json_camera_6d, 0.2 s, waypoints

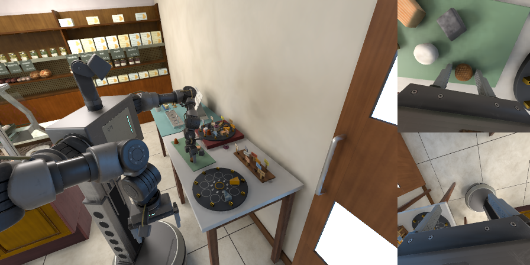R -122 301 557, 10 86 50, -93 25 -25, 110. L -39 184 1256, 9 86 50, 39 43 -81, 54. Base. Camera 1667, -9 -86 -50
{"right": {"position": [-0.122, 0.301, 0.557], "rotation": [0.341, 0.442, -0.830, -0.935, 0.251, -0.251], "gripper": 0.110}, "left": {"position": [-0.039, 0.184, 1.256], "rotation": [0.917, -0.271, 0.293, 0.388, 0.431, -0.815], "gripper": 0.054}, "base": [0.000, 0.000, 0.000]}

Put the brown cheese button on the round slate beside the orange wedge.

{"right": {"position": [-0.122, 0.301, 0.557], "rotation": [0.343, 0.443, -0.828, -0.934, 0.252, -0.252], "gripper": 0.110}, "left": {"position": [-0.039, 0.184, 1.256], "rotation": [0.917, -0.271, 0.294, 0.388, 0.430, -0.815], "gripper": 0.051}, "base": [0.000, 0.000, 0.000]}
